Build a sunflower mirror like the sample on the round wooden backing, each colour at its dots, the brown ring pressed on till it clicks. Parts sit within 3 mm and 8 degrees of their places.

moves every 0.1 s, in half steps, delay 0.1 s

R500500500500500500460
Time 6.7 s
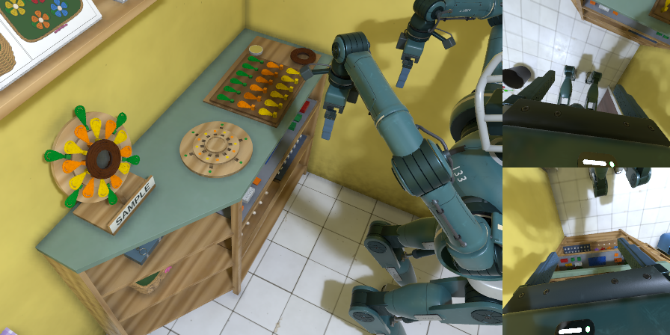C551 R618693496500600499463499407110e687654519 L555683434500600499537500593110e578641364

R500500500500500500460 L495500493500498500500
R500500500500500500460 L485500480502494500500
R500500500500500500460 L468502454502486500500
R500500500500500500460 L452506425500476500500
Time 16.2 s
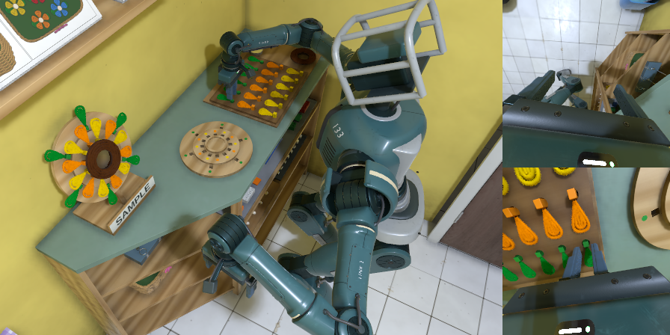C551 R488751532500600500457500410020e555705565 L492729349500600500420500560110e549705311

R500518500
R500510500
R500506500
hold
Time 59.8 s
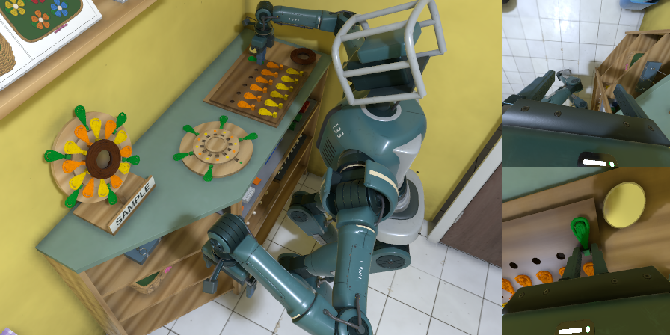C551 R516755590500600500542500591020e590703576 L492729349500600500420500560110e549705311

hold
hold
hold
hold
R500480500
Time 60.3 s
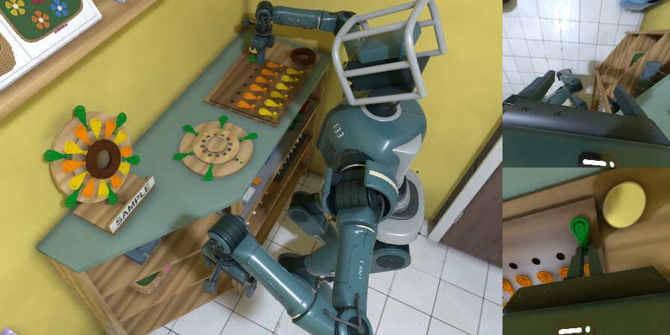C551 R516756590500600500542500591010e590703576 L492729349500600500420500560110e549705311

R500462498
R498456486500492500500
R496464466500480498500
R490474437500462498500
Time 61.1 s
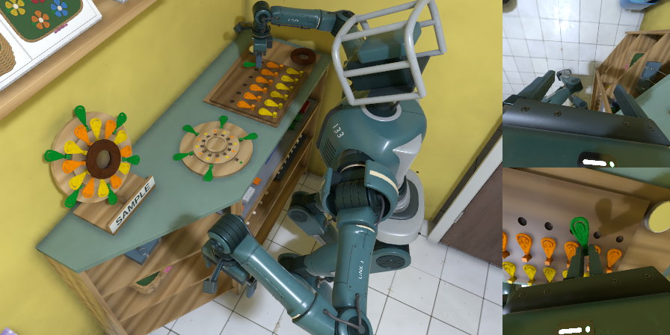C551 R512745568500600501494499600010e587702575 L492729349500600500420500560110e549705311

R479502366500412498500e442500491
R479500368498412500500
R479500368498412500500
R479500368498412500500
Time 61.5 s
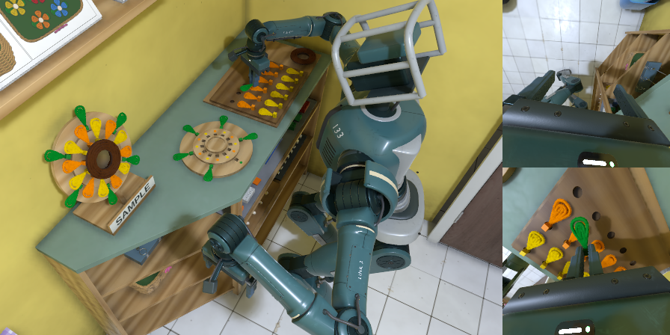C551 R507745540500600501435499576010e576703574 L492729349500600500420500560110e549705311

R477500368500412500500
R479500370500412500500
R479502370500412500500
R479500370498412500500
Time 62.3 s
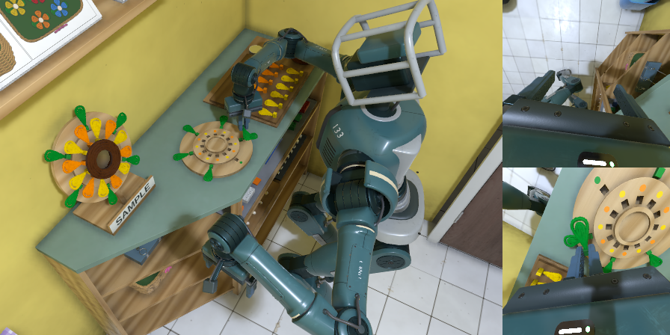C551 R497745481501600501413501450010e532705546 L492729349500600500420500560110e549705311

R482502393498434502500
R486508425500452502500
R492516455500472500500
R495520480498486500500
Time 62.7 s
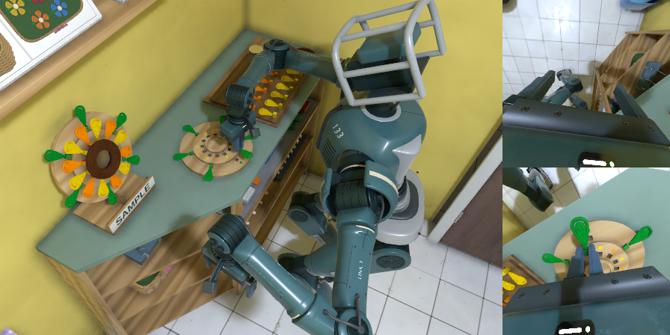C551 R495746465500600501437501423010e525705534 L492729349500600500420500560110e549705311

R499518494
R500512500
hold
hold
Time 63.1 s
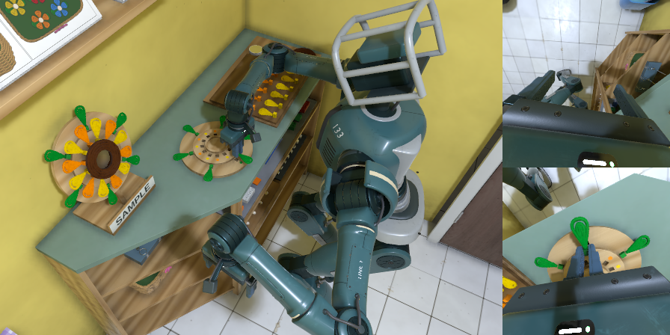C551 R494750463500600500439500420010e524707532 L492729349500600500420500560110e549705311

hold
R500508500
R500518498
R500522500
R500518500
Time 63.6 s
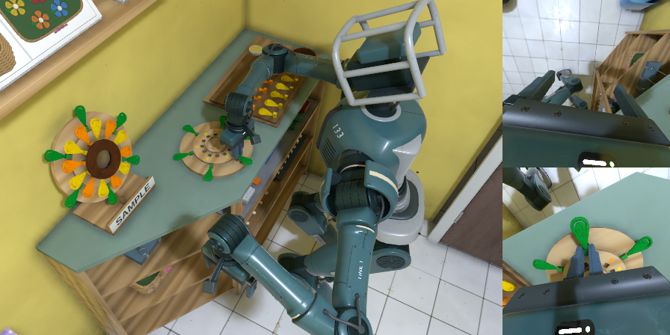C551 R494753463500600500439500421010e524708532 L492729349500600500420500560110e549705311

R500512500
R502510500
R500510500
R500510500
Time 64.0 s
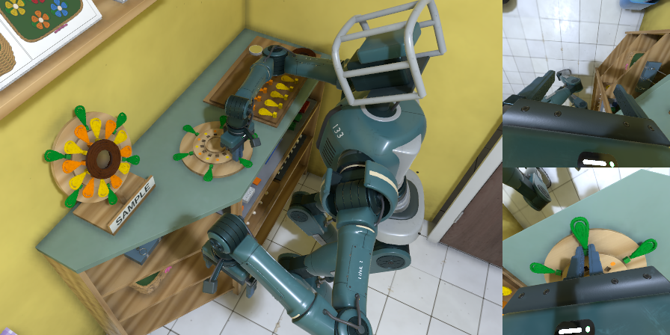C551 R495755463500600500439500420010e524709532 L492729349500600500420500560110e549705311

R500510500
R500510500
R500508500
hold
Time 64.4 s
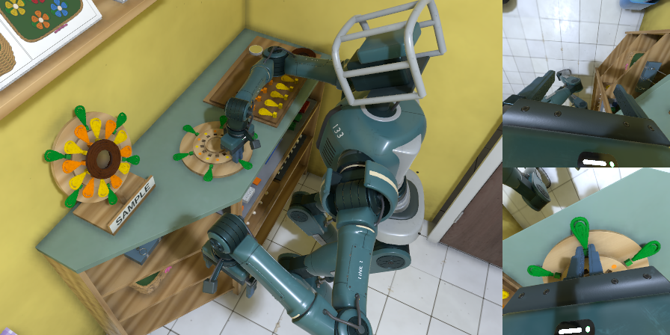C551 R494757463500600500439500420010e524711532 L492729349500600500420500560110e549705311

hold
R500502500500500500510
R500502500500500500506
hold
hold
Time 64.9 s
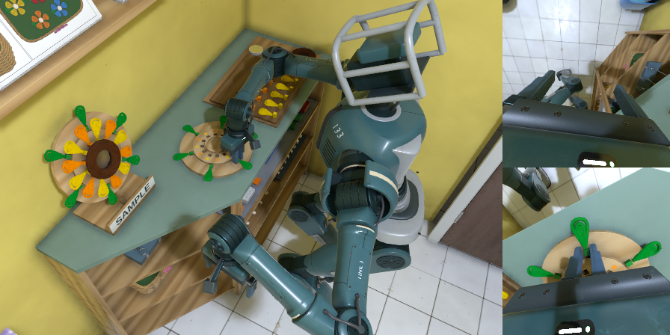C551 R494757463500600500439500420016e524711532 L492729349500600500420500560110e549705311

R500494500
R500482500
R500472500500500500540
R500468500500500500540
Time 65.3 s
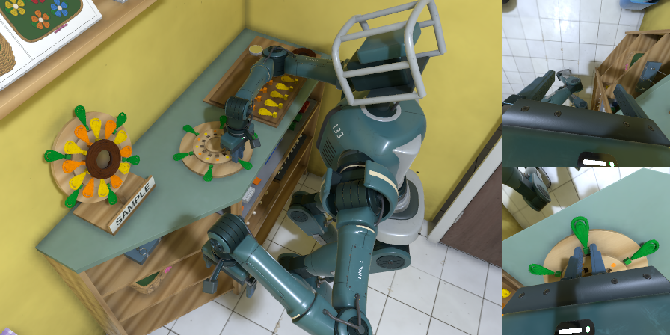C551 R495755463500600500439500421016e524710532 L492729349500600500420500560110e549705311

R501470508500502500540
R503474520500506500540
R504480548500512500536
R508486580500520500500
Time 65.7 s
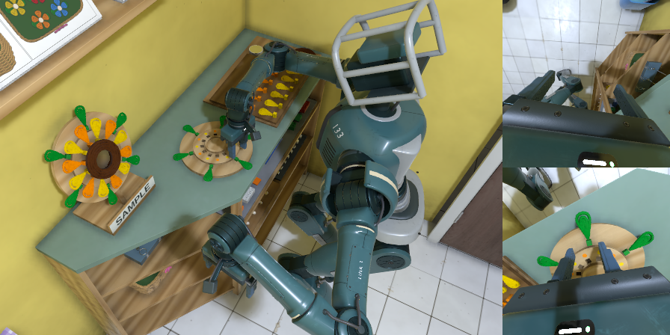C551 R495749466500600500437500422049e525707534 L492729349500600500420500560110e549705311

R509492606500524500500
R511496618500526500500
R512500622502526500500
R514500623502524498500
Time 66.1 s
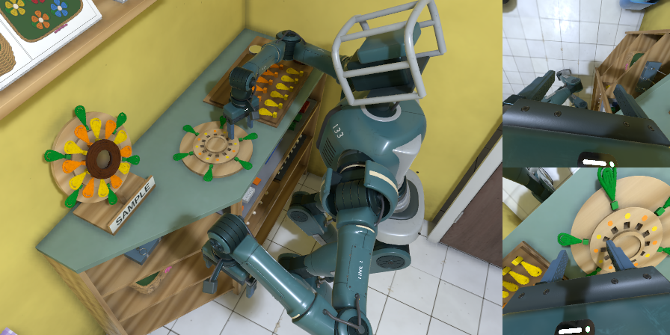C551 R497747488499600500424499435071e535706549 L492729349500600500420500560110e549705311

R514500625500524498500e581492568
R514500625500526500500e587490563
R512500625502526500500
R512500624502524500500
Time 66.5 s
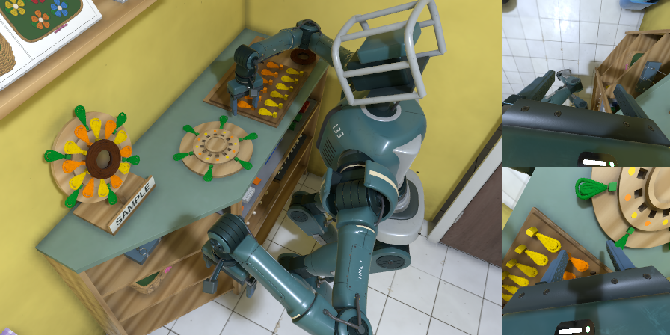C551 R500747518500600500413500452071e557705567 L492729349500600500420500560110e549705311

R512500625502524500500
R512500624500526500500
R512500624500526500500
R512500624502526500500
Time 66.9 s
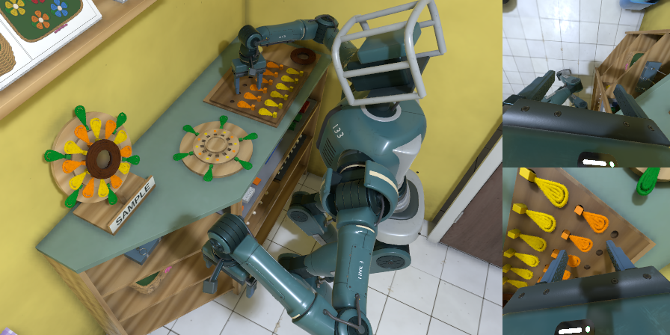C551 R503747541500600499406500466071e569705572 L492729349500600500420500560110e549705311

R512500625502524500500
R512500624502524500500
R514500623502526500500
R514500623502526500500
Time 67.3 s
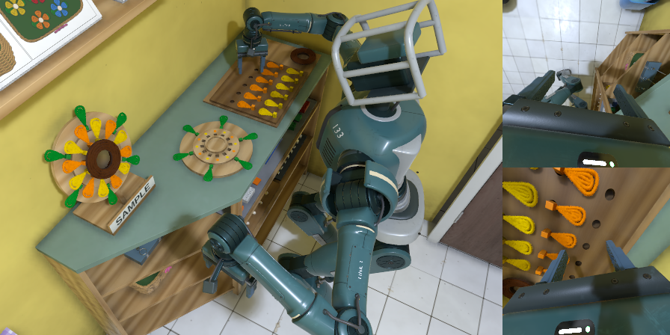C551 R506747567500600500401500484071e579704574 L492729349500600500420500560110e549705311

R512500625500526500500e512488502
R512500625500524500500e498492498
R511498620502524502500e486494500
R510502612502524500500
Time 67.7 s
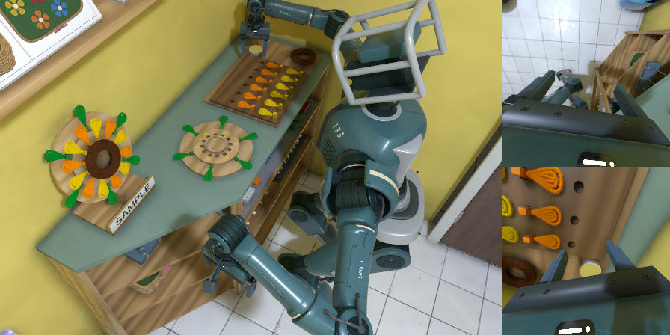C551 R509747594500600499400500503071e581702575 L492729349500600500420500560110e549705311

R508504592502522500500
R504512562502516500500
R500518534502508502500
R500520512
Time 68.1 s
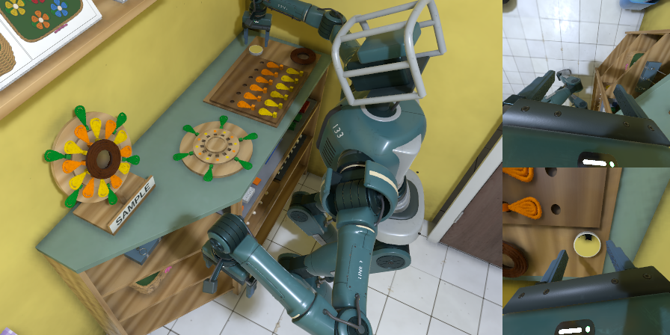C551 R511749611500600500401501517071e576702574 L492729349500600500420500560110e549705311

R498514500
R498506498
hold
hold
hold
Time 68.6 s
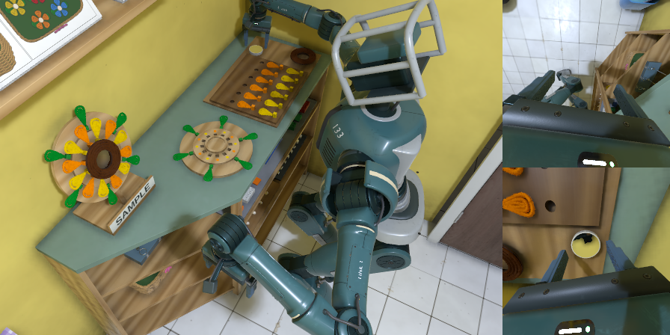C551 R510751611500600500401500517071e576703574 L492729349500600500420500560110e549705311

R500508500
R502516500
R502522500
R502522500
R500516500
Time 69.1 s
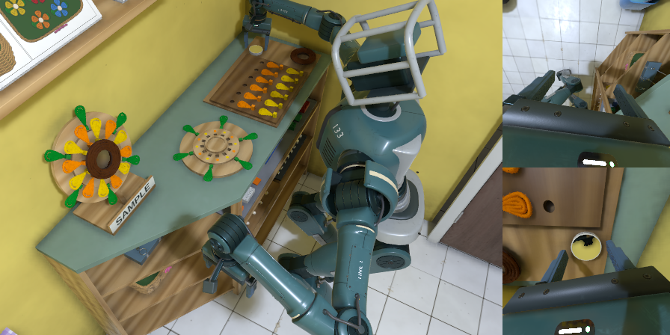C551 R511755611500600500401500517071e576704574 L492729349500600500420500560110e549705311

hold
R500502500
R500502500500500500473
hold
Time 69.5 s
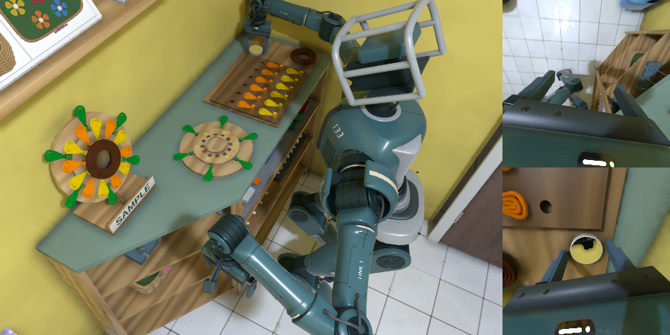C551 R511756611500600500401500517071e576704574 L492729349500600500420500560110e549705311

hold
hold
hold
hold
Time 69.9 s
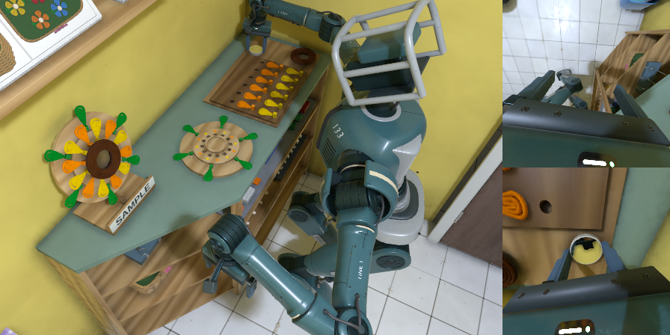C551 R511757611500600500401500517055e576705574 L492729349500600500420500560110e549705311

R500480500
R500462498
R496456486
R492464469
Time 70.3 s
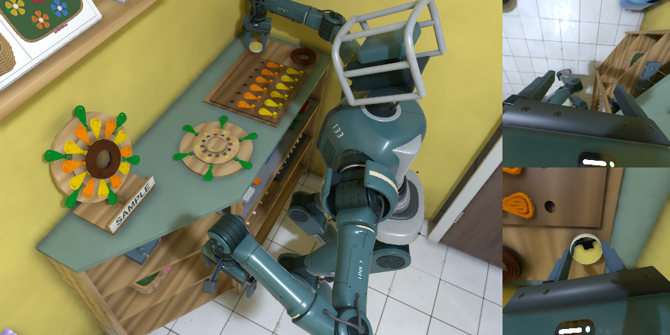C551 R510750610500600500401500517055e576703574 L492729349500600500420500560110e549705311

R484474438
R478480408
R474490388
R470498379
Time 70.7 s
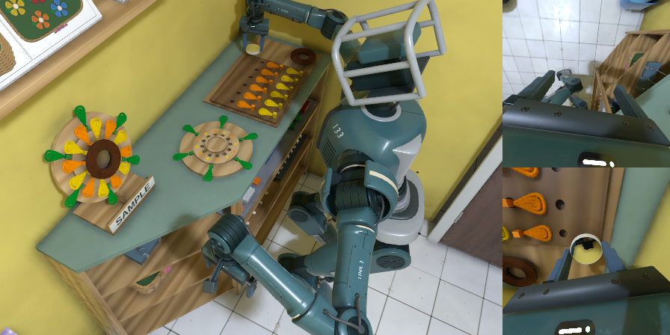C551 R506746593500600501401500517055e579703574 L492729349500600500420500560110e549705311

R468502375
R468502373
R468500373
R470500375
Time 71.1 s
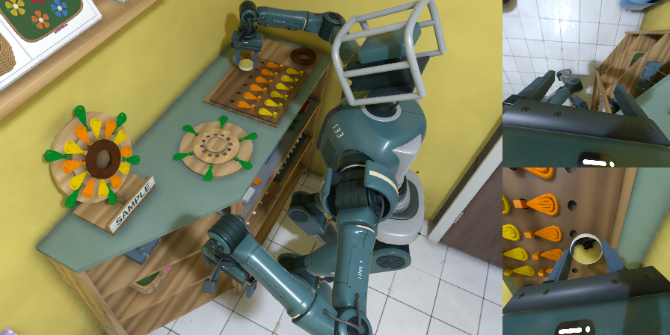C551 R500746570500600501401500517055e576704574 L492729349500600500420500560110e549705311

R470500375e452502484
R470500375498500500500e439498478
R468500375e434502472
R468502375e427504465
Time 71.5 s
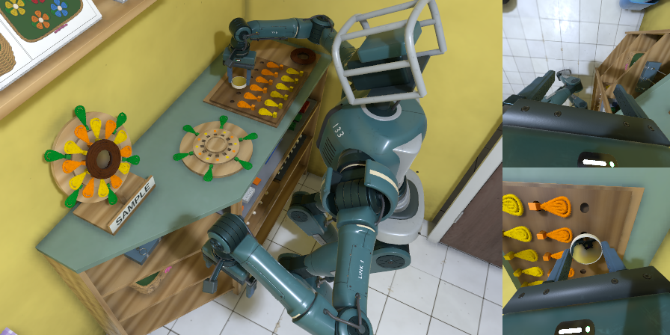C551 R494746544500600501402500517055e565704570 L492729349500600500420500560110e549704311

R470500375498500498500
R470500377
R468500377
R468500377
